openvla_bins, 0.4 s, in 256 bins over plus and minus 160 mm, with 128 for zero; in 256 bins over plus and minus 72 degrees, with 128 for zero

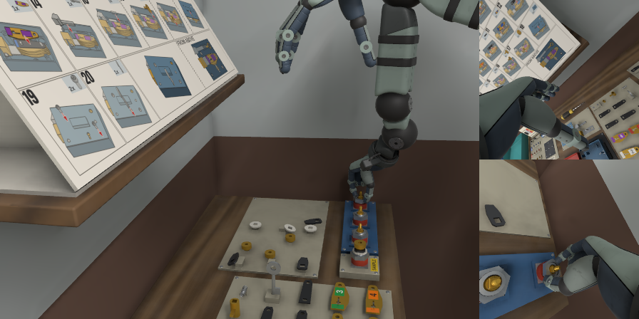R 284 86 1094, 6 94 34, -44 -28 85, 13, tips 12 22 104, 13 59 105, 5 37 54, -9 35 49. L 104 -117 551, 6 94 34, 99 -3 -10, 81, tips 13 10 103, 18 -89 104, 3 -89 105, -11 -90 102. Base. Camera 1320, -6 -94 -34

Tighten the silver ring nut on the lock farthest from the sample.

127 128 128 133 199 154 0 128 128 128 128 128 128 128 129 128 128 129 127 128 128 128 128 128 128 255 128 128 128 128 128 128 128 128 128 128 128 128 128 128 128
